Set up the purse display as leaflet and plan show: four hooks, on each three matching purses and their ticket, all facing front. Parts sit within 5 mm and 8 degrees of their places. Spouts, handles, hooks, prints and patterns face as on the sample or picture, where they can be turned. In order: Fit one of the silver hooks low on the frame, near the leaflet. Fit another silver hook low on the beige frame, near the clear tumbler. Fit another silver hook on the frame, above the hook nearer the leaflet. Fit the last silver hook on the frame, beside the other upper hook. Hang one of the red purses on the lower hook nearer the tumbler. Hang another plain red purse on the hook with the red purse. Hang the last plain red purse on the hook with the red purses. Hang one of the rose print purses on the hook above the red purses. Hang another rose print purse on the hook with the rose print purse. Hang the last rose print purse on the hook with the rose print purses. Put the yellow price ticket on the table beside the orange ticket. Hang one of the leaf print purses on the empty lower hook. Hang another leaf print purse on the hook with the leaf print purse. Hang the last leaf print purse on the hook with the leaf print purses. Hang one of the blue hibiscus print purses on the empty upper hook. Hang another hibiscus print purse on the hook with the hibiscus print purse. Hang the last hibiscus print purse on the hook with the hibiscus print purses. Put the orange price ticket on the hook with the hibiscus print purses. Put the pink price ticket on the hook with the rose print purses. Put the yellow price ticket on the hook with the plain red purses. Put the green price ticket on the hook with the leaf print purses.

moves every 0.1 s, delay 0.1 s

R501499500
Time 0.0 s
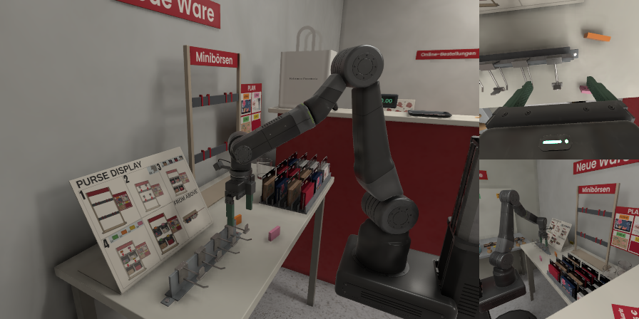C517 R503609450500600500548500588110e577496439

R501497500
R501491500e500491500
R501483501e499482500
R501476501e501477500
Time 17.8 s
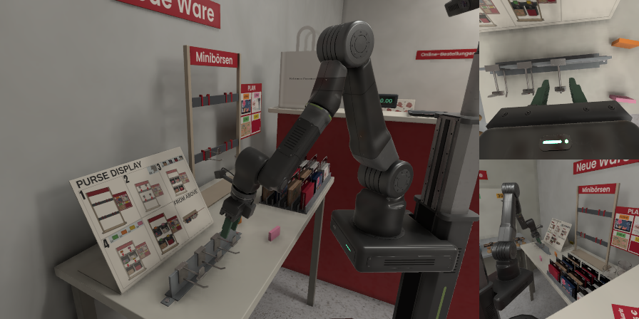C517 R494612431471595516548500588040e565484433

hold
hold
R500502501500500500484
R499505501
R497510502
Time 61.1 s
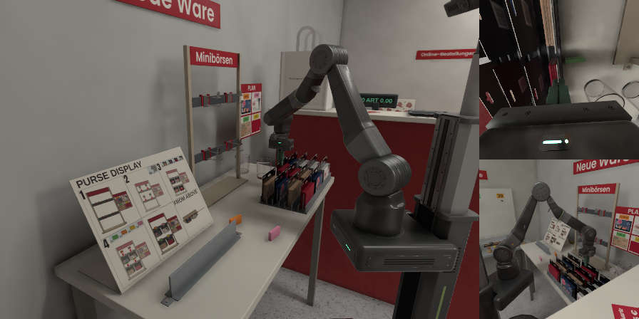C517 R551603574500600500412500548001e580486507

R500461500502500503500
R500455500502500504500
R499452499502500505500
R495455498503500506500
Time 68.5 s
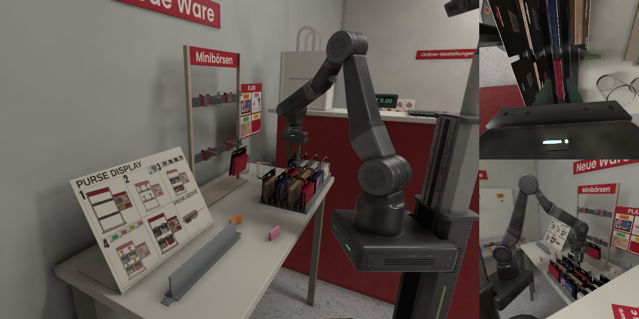C517 R564595565500600500412500548030e590479497

hold
R499503500500500500488
R499509502
R498516504
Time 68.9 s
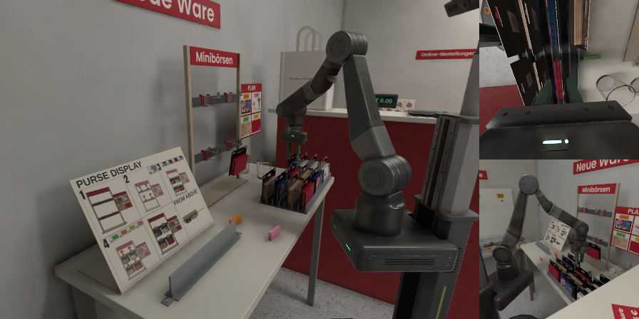C517 R564597566500600500412500548029e589479499

R498521504
R499522502
R500520499
R500514498
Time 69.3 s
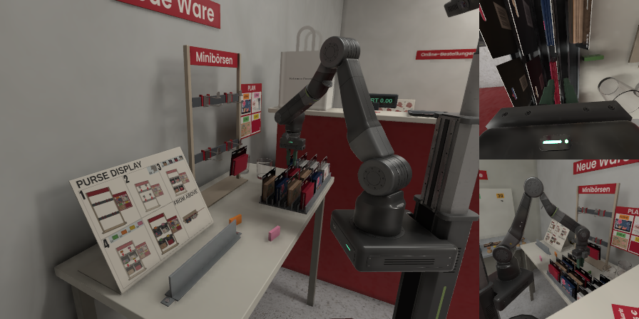C517 R563606567500600500412500548018e585483505

R500508499
R501504499
hold
hold
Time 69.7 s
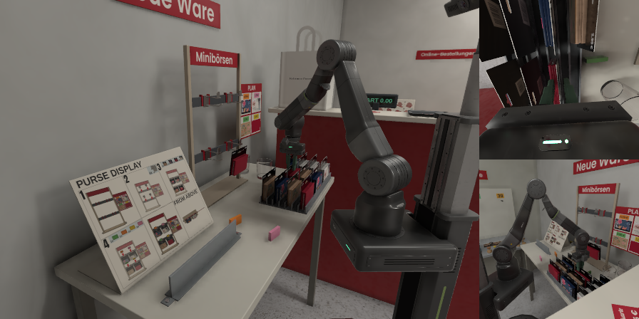C517 R563609567500600500412500548018e585484506

R500500499500500500482
hold
hold
hold
hold
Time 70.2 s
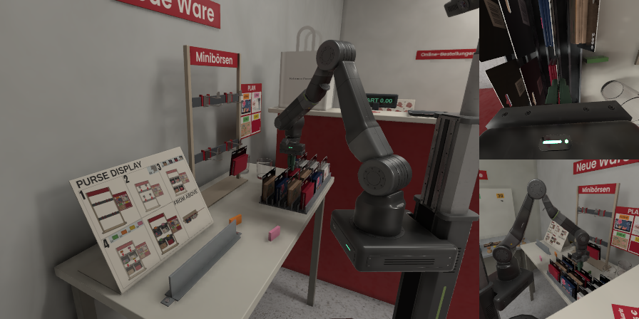C517 R563609567500600500412500548001e584484506

hold
R500495499
R500490499
R501483499
R501476499
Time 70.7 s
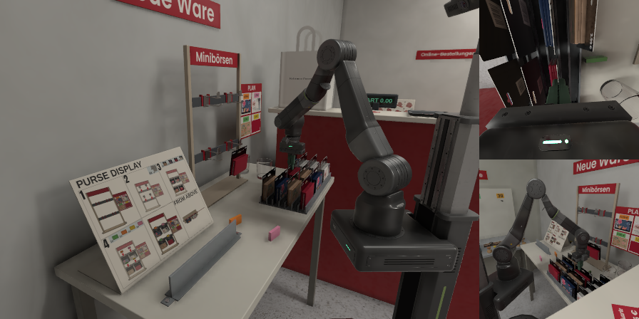C517 R563607567500600500412500548001e586483504

R500469500501500501500
R499464500502500503500
R499457499503500504500
R499452499503500505500
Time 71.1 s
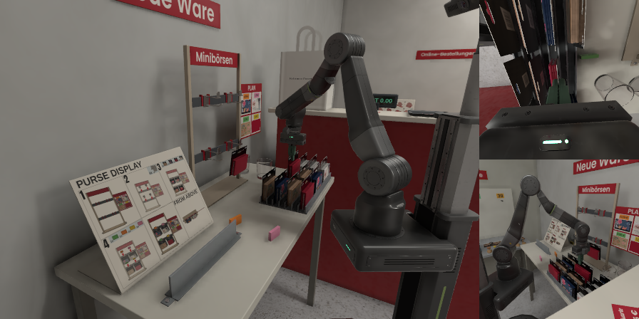C517 R563593567497600502412497548001e592477495

R496454499503500506500
R491461499503500507500
R478475497503500506500
R465490494503500506500
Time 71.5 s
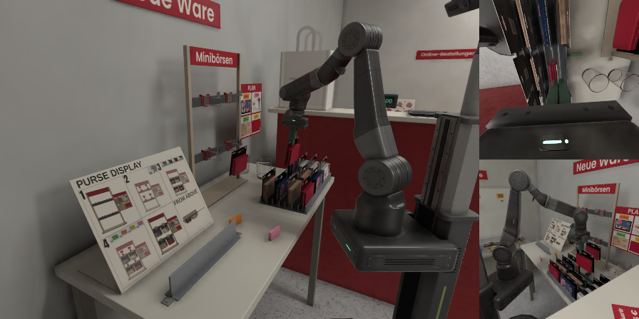C517 R560574567488599507413486547001e597473486

R456501493504500506500
R452506492504500507500
R451508491503500507500
R451509491503500506500
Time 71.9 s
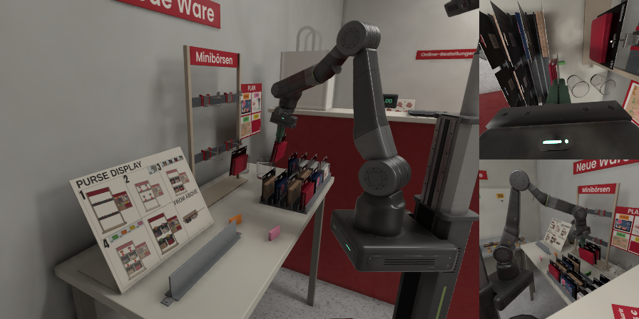C517 R540575564479597512415476546001e591474486

R452511491503500505500
R453513491502500505500
R455515492
R460516492
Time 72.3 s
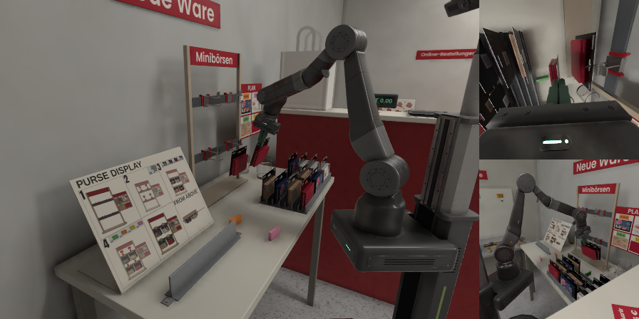C517 R519581561472595515417468546001e581478488

R471512493
R483507495501500501500
R493503497
hold
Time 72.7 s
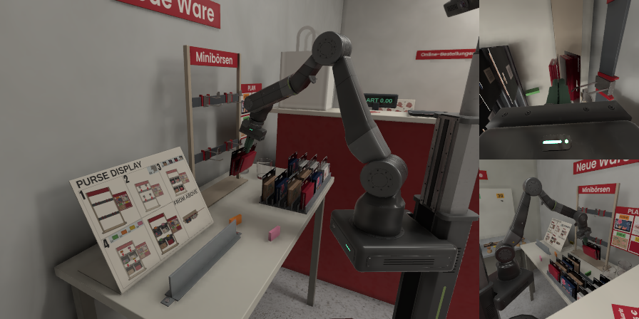C517 R508586559472595515417468545001e575481490

R501499500
hold
hold
hold
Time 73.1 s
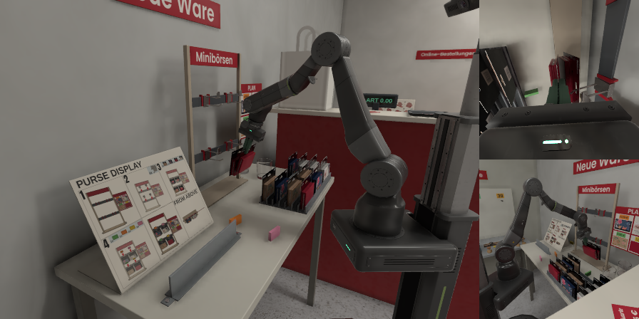C517 R507586559471595515417467545001e575481490

R502498499
hold
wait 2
R500499500
R498499501
